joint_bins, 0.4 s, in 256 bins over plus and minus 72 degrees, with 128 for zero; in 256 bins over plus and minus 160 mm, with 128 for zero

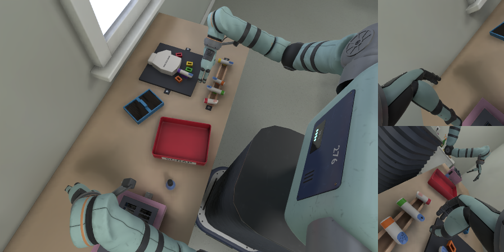R joints 20 39 -3 94 119 -117 -34, 414 -278 873, 2 5 -100, -3 100 5, 24, tips 13 21 104, 17 58 105, 3 57 105. L joints 24 12 8 115 53 -123 46, 490 268 950, -1 0 -100, -100 0 1, 81, tips 13 10 103, 18 -89 104, 3 -90 105. Torso joints 292. Base. Camera 268 227 1513, 15 -40 -90, -90 -44 5

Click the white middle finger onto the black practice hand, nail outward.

116 133 127 149 128 128 135 76 128 128 128 128 128 128 128 128 128 128 128 128 128 128 128 128 255 128 128 128 128 128 128 128 128 128 128 128 128 128
